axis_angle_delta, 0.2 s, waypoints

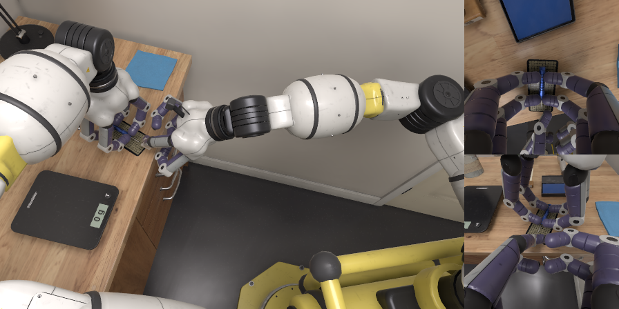R 583 531 25, 26 74 -62, 94 -34 -1, 0, tips 0 0 235, 29 18 173, -29 18 173, -29 -18 173. L 624 610 5, 0 0 -100, 77 -64 0, 4, tips 29 16 210, 29 -14 211, -29 -13 211, -29 14 211. Camera 112 439 839, 43 -15 -89, -15 -98 9

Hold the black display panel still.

right position: 0.0 0.0 -0.3; rotation: -0.89 0.45 0.03 0.3; thumb: -0.2 -0.2 0.0; index: 0.0 0.0 0.0; middle: 0.0 0.0 0.1; ring: 0.0 0.0 0.0
left position: 0.1 0.1 -0.3; rotation: -0.56 -0.73 -0.39 0.1; gripper: 0.0; thumb: 0.0 -1.0 -0.6; index: 0.0 1.8 -1.1; middle: 0.0 1.7 -1.1; ring: 0.0 -1.8 -1.1
